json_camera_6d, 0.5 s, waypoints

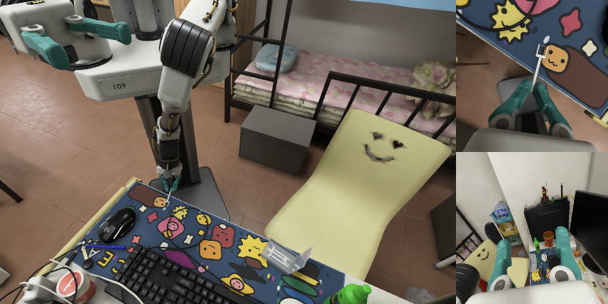R -154 -124 255, 88 39 -26, -46 61 -65, 72. L -195 124 774, -4 91 41, -100 -7 5, 3. Camera 655, 2 -69 -72
{"right": {"position": [-0.154, -0.124, 0.255], "rotation": [0.097, -0.694, -0.713, -0.458, 0.605, -0.651], "gripper": 0.072}, "left": {"position": [-0.195, 0.124, 0.774], "rotation": [-0.077, 0.402, -0.913, -0.996, -0.068, 0.054], "gripper": 0.003}}

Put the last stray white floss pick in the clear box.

{"right": {"position": [-0.154, -0.124, 0.255], "rotation": [0.097, -0.695, -0.713, -0.458, 0.604, -0.652], "gripper": 0.072}, "left": {"position": [-0.145, 0.115, 0.719], "rotation": [0.103, 0.412, -0.906, -0.994, 0.067, -0.083], "gripper": 0.000}}
